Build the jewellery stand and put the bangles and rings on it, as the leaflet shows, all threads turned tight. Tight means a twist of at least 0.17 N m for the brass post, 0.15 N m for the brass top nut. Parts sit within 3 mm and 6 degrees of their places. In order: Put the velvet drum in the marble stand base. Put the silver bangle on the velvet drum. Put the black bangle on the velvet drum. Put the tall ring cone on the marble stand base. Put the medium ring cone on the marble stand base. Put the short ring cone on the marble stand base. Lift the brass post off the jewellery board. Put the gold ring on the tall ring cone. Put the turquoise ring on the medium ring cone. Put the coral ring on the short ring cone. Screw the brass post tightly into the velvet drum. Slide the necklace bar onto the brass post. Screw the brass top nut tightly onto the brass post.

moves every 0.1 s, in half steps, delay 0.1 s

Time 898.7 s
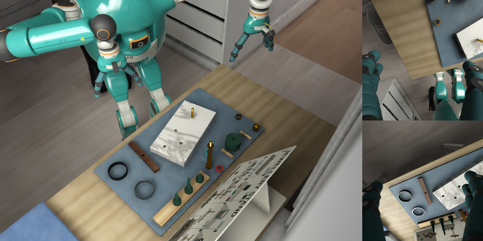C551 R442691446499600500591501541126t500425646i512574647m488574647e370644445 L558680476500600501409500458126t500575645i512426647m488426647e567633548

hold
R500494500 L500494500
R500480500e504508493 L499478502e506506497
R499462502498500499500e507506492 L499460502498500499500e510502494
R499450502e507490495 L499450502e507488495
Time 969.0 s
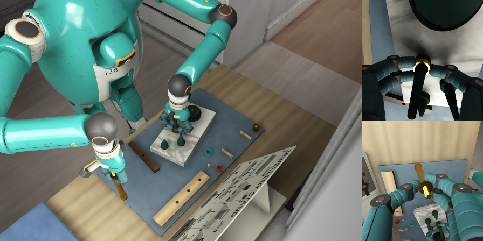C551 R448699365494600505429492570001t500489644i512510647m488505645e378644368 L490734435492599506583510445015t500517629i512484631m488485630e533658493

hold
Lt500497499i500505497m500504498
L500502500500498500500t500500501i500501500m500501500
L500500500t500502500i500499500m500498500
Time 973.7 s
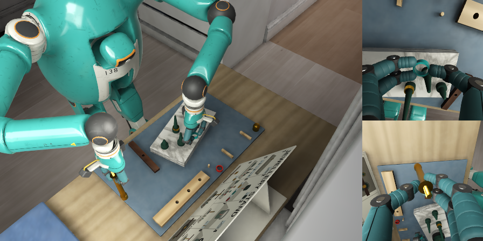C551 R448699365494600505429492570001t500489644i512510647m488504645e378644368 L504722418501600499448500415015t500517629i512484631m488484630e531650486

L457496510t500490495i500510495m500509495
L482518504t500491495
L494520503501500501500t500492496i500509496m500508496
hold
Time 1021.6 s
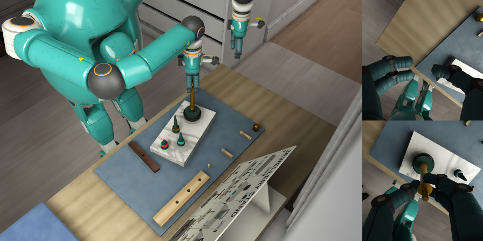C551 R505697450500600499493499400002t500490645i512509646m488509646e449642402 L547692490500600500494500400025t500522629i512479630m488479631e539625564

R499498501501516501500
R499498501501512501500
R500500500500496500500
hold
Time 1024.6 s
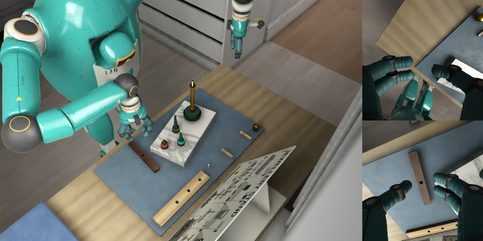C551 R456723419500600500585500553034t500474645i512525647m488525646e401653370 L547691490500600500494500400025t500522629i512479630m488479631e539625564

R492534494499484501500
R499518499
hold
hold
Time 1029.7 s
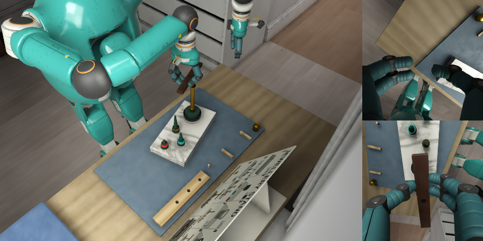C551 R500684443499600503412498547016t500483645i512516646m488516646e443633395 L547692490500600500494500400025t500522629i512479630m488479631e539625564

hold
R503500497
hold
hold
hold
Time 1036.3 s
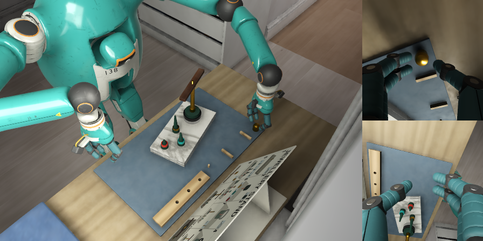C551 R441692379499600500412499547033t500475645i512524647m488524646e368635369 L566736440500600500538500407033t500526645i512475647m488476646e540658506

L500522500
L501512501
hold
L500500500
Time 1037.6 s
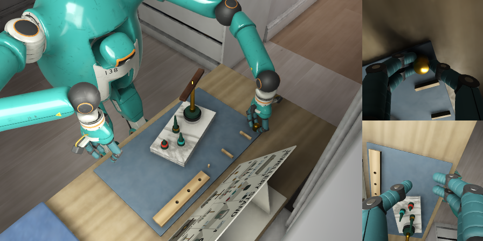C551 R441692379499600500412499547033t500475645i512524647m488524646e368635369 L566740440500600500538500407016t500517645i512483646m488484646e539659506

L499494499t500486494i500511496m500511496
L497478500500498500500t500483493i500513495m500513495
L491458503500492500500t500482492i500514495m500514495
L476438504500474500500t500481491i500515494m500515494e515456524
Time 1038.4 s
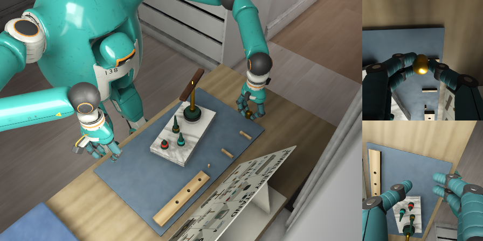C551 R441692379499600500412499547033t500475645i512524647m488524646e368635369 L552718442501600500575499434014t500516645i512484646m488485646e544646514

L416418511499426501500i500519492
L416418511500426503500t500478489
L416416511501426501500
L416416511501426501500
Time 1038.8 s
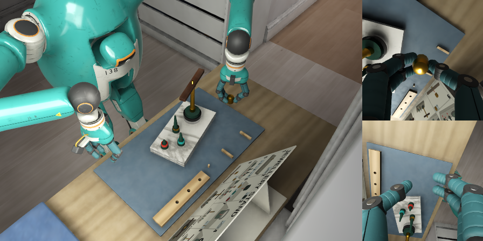C551 R441692379499600500412499547033t500475645i512524647m488524646e368635369 L534700445501600500599499483014t500516645i512484646m488485646e545636518

L416418511500428503500
L419422511500430503500
L423430510501434501500e489452488
L432452510501444501500
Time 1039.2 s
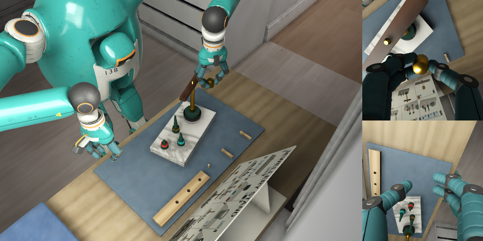C551 R441692379499600500412499547033t500475645i512524647m488524646e368635369 L519685447501600500596499529014t500516645i512484646m488485646e544629517

L443474507501456501500
L465502503500476503500
L486518500500490503500
L497518500
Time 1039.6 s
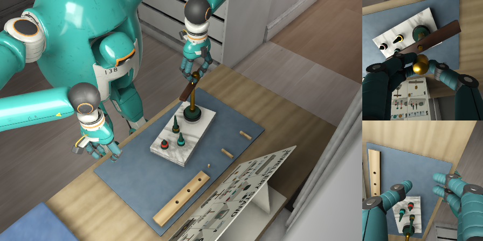C551 R441692379499600500412499547033t500475645i512524647m488524646e368635369 L508681448500600501585500553014t500516645i512484646m488485646e542624515

hold
L500500500
hold
Li500518493m500518493
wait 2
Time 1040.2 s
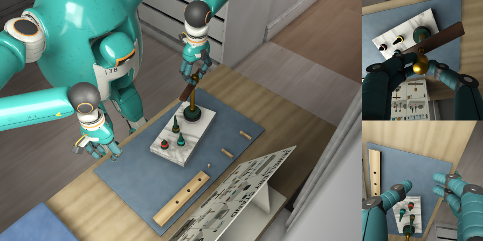C551 R441692379499600500412499547033t500475645i512524647m488524646e368635369 L508683448499600501584500554014t500516644i512484646m488485646e542625514

L496502507497500500500
L491504514494500500500
L491504514496500501500t500479490
L494504511496500501500
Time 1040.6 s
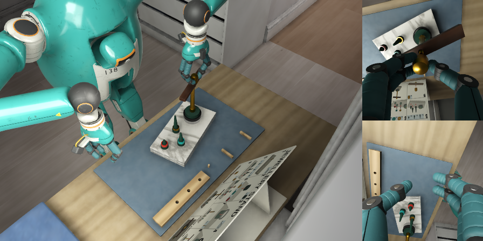C551 R441692379499600500412499547033t500475645i512524647m488524646e368635369 L507684450499600498584501554014t500516644i512483646m488484646e543625517

L496502507
Li500517493
hold
hold
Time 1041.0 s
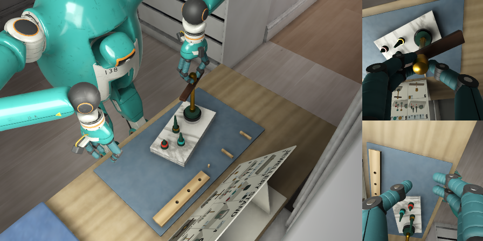C551 R441692379499600500412499547033t500475645i512524647m488524646e368635369 L506684451499600497584503554014t500516645i512483646m488484646e543625518

L500502500t500480490
L500504500
L500508500
L500510500
L500512500
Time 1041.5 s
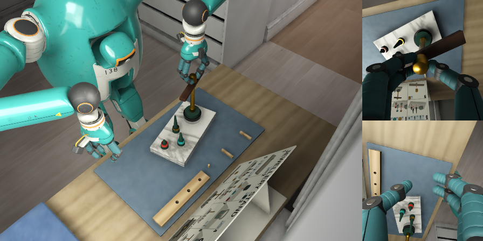C551 R441692379499600500412499547033t500475645i512524647m488524646e368635369 L506686451499600497584503554014t500516644i512483646m488485646e543626518

L500508500
L500500500
hold
hold
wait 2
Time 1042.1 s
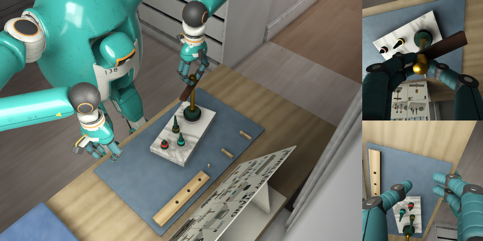C551 R441692379499600500412499547033t500475645i512524647m488524646e368635369 L506686451499600497584503554014t500516644i512484646m488485646e543627518

hold
L501500499500524500500
L501500499500550497500
L501500499502578496500
L502500496502600496500
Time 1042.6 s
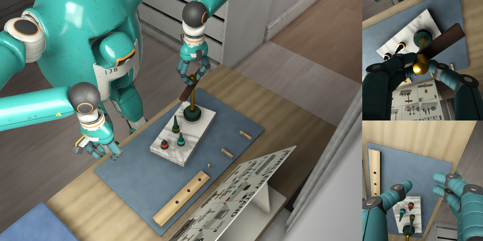C551 R441692379499600500412499547033t500475645i512524647m488524646e368635369 L506686451499600498595502531014t500516644i512484646m488485646e543627518

L502500496502610496500
L502500496502612496500
L500500497502610496500
L500500497500610497500e499502496
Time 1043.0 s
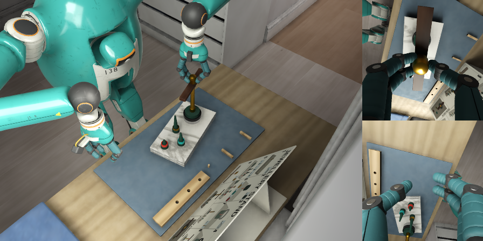C551 R441692379499600500412499547033t500475645i512524647m488524646e368635369 L506686451500600499587500451014t500516644i512484646m488485646e543630516

L500500497500612497500
L500500497500612497500
L500500497499612499500
L500500497500612500500
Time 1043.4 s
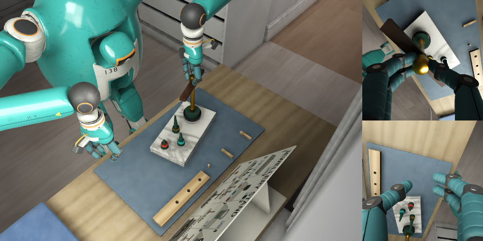C551 R441692379499600500412499547033t500475645i512524647m488524646e368634370 L506686450500600500522500402014t500516644i512484646m488485646e543631515

L500500497500610500500t500479490m500519491
L499500499499612499500
L499500499497612500500e501502501
L500500500500612500500
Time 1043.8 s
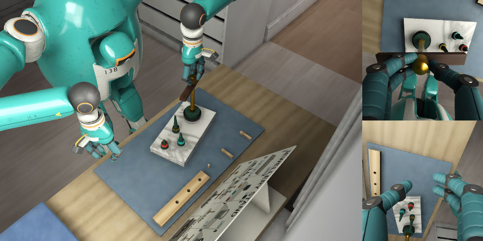C551 R441692379499600500412499547033t500475645i512524647m488524646e368634369 L505686450500600500442499419014t500516644i512484646m488485646e543634514

L500500500500610500500
L500500500500612500500
L500500500499612501500
L500500500499612501500
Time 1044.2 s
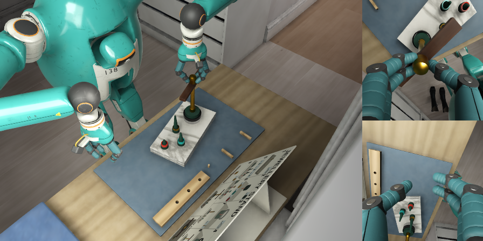C551 R441692379499600500412499547033t500475645i512524647m488524646e368635369 L505686451499600500401499489014t500516645i512484646m488485646e544635514

L500500500500612500500t500478489i500518493m500519491
L500500500500610500500e500502500
L500500500500610500500
L501500501500612500500
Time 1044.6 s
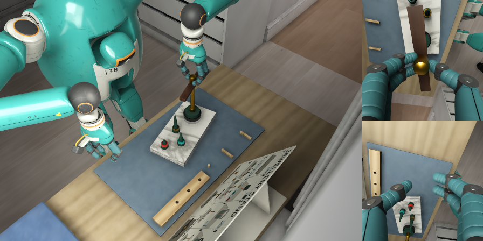C551 R441692379499600500412499547033t500475645i512524647m488524646e368635369 L505686451499600501425499567014t500516645i512484646m488485645e544637514

L503500500500612500500
L503500500500612500500
L503500500500612500500
L503500500500604500500
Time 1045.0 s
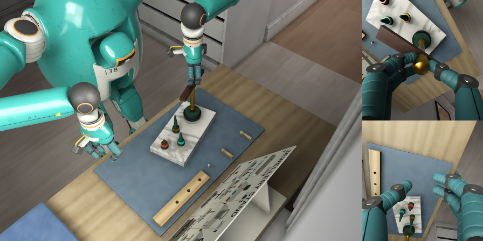C551 R441692379499600500412499547033t500475645i512524647m488524646e368635369 L506686452500600501500499600014t500516645i512484646m488485645e544638514

L500500500500564500500
L500500500500524500500
hold
L500500500501500499500
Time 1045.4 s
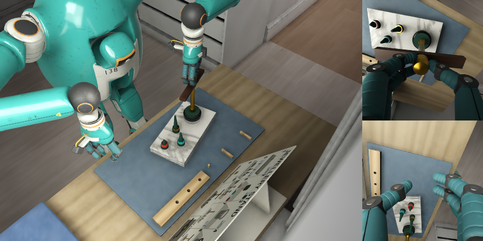C551 R441692379499600500412499547033t500475645i512524647m488524646e368635369 L506686451500600501539500592014t500516645i512484646m488485645e544640514

hold
hold
L500500500500496500500t500483492i500513495m500515494
L500500500500492500500t500494498i500505499m500505499
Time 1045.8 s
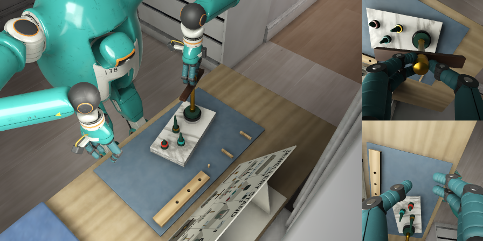C551 R441692379499600500412499547033t500475645i512524647m488524646e368635369 L506686451500600501538499593014t500516645i512484646m488485645e544640514

L500500500500480500500t500501500i500499500m500499500e500492503
L500498500500464500500t500502500i500498500m500498500
L500498500500432500500t500503500i500497500m500497500
L499498499500402500500t500503500i500496500m500497500
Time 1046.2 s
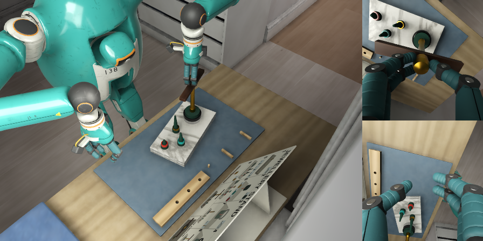C551 R441692379499600500412499547033t500475645i512524647m488524646e368634369 L506686451500600501508499600020t500519645i512481646m488482646e543638514

L499498499500388500500
L499498499499384501500
L499498499499384501500t500502500m500498500e501488504
L499500499500384500500i500499500m500498500
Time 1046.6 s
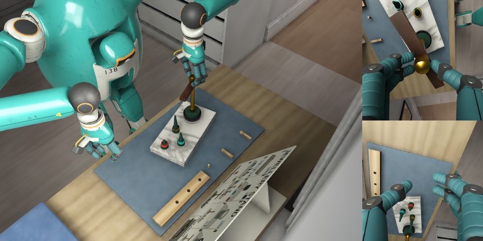C551 R441692379499600500412499547033t500475645i512524647m488524646e368635369 L505686451499600500430499571025t500522645i512478646m488480646e544636514

L499500499500386500500t500502500m500498500
L499500499499384501500i500499500
L499500499500384500500m500499500
L501500499500384500500t500501500
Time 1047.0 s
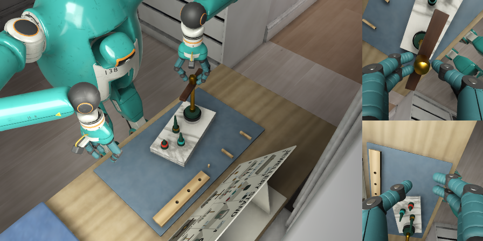C551 R441692379499600500412499547033t500475645i512524647m488524646e368635369 L505686451499600500400499492028t500523645i512477646m488478646e544635514

L501500499500386500500e500486503
L501500499500384500500
L500500497499384501500
L501500499499384501500
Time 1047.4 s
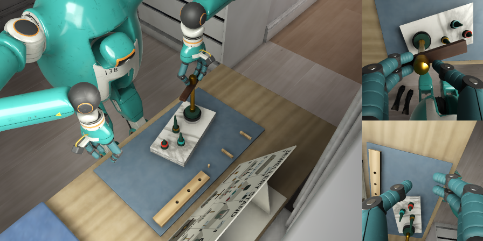C551 R441692379499600500412499547033t500475645i512524647m488524646e368635369 L506686450500600499433499426029t500524645i512477646m488478646e543633515

L501500501500386500500
L500500500500384500500
L501500499500384500500e499484501
L503500500499384501500
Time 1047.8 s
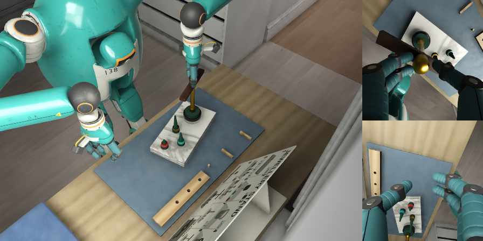C551 R441692379499600500412499547033t500475645i512524647m488524646e368635369 L506686450501600499524499403029t500524645i512477646m488478646e543631515

L501498501499384501500
L501500501501384501500
L501500501501384501500
L500500500500384500500
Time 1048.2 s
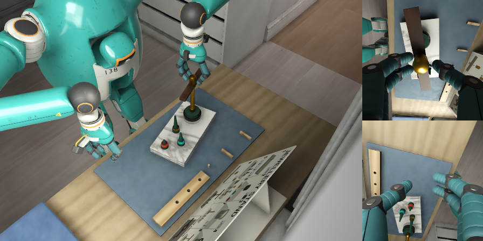C551 R441692379499600500412499547033t500475645i512524647m488524646e368635369 L506686451501600500585499447029t500524645i512477646m488478646e543629515

L500500500500384500500e499484501
L499500501500384500500
L500500503500386500500
L500500503499394501500
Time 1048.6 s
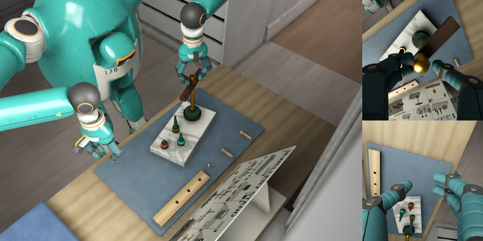C551 R441692379499600500412499547033t500475645i512524647m488524646e368635369 L506686451501600501591499541029t500524645i512477646m488478646e543626515

L500500500499432501500
hold
L500500500
L500500500500500500500
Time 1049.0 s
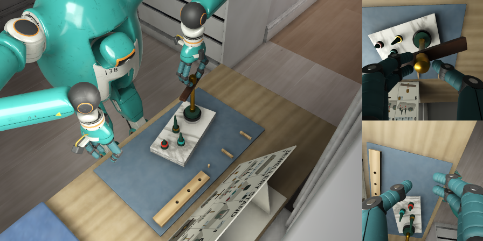C551 R441692379499600500412499547033t500475645i512524647m488524646e368635369 L506686451500600501575499566029t500524645i512477646m488478646e543626515

hold
Lt500496500i500504500m500503500
L500500500500502500500i500505500m500504500
L500500500500504500500t500496500
L501500501500506500500t500496500i500505500m500504500
L501500501500508500500t500496500i500504500m500504500
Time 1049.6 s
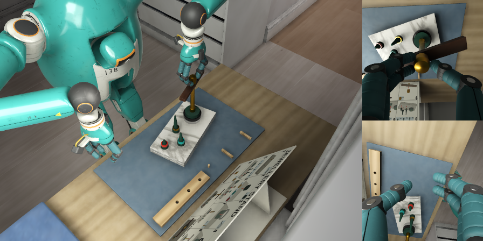C551 R441692379499600500412499547033t500475645i512524647m488524646e368635369 L506686451500600500576499565022t500520645i512481647m488481646e543626515

L500500500500512500500t500498500i500501500m500501500
L500500500501522499500t500492497i500507497m500505498
L500500500501558499500t500484493i500514495m500511496
L500500497500596500500t500480491i500517493m500515494
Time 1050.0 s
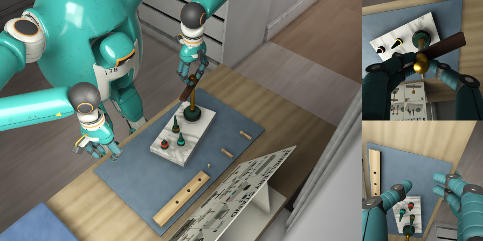C551 R441692379499600500412499547033t500475645i512524647m488524646e368635369 L506686451501600501586499552017t500518645i512482647m488483646e543626515

L500500497500614500500e501506501
L500498497500618500500t500479490i500518493m500515494
L499498499500616500500t500477489i500520492m500517493
L500500500500616500500t500480491i500518493m500515494
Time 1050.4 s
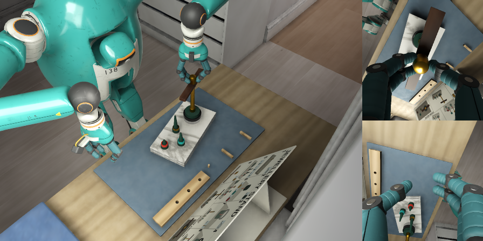C551 R441692379499600500412499547033t500475645i512524647m488524646e367634369 L506686451501600500596499470015t500516645i512483646m488485646e543628515

L500498500499616499500t500478489i500520492m500517493
L500498500499618499500t500481491i500517493m500514494
L500500500500618497500t500478489i500519492m500516493e500504500
L500498500500616497500t500476488i500521491m500518493
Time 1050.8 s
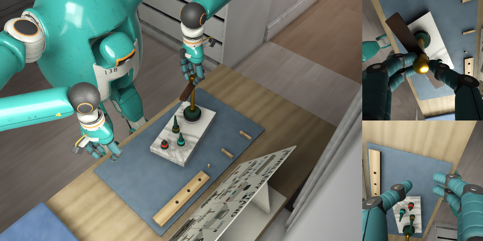C551 R441692379499600500412499547033t500475645i512524647m488524646e368635369 L506686450500600499538499408015t500516645i512484646m488485645e543631515

L500498500500616500500t500475487i500522490m500519492
L500498500500618500500
L500498500500618500500
L501498501499616499500i500521491
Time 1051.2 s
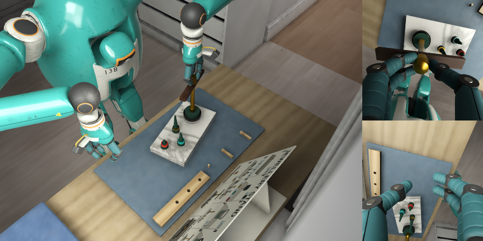C551 R441692379499600500412499547033t500475645i512524647m488524646e368634369 L505686451499600499453499412015t500516645i512484646m488485645e543633515

L503498500499616499500e501502501
L503498500500616500500
L503498500500618500500
L503498500500618500500
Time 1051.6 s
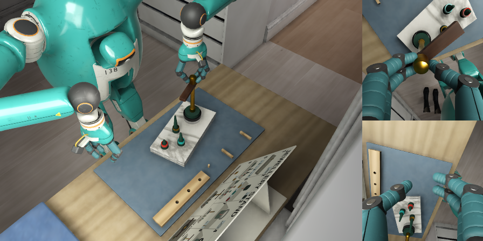C551 R441692379499600500412499547033t500475645i512524647m488524646e368635369 L505686451499600500402499480014t500516645i512484646m488485645e544634515

L501498499499618499500
L501498499499616499500m500517493
L501498499500616500500
L501498499500616500500e500500500
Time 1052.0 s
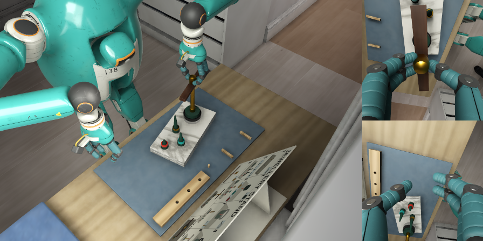C551 R441692379499600500412499547033t500475645i512524647m488524646e368635369 L505686451499600501429499571014t500516645i512484646m488485645e544637514

L501498499500618500500
L501498499500616500500
L501498499500616500500
L501498499500610500500t500478489i500519492m500516494
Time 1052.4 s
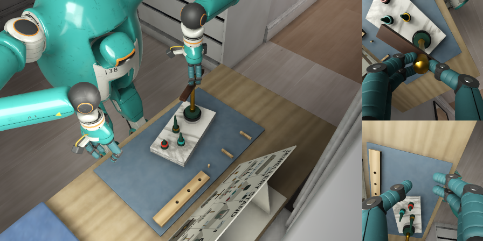C551 R441692379499600500412499547033t500475645i512524647m488524646e368635369 L506686451500600501498499600014t500516645i512484646m488485645e544638514

L501498499500570500500t500482492i500516494m500512496
Lt500483493i500515495
Lm500512496
L499500499500500500500i500515494
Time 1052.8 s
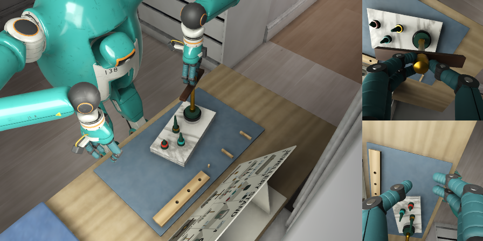C551 R441692379499600500412499547033t500475645i512524647m488524646e368635369 L506686451500600501539499592015t500517645i512484647m488485646e544639514

Lt500487495i500511496m500509497
L500500500500498500500t500495498i500504499m500503499
L500500500500492500500t500501500i500499500m500499500
L500500500500480500500t500502500i500498500m500498500
L500500500500464500500t500503500i500496500m500497500
L499500501500432500500t500503500i500496500m500496500
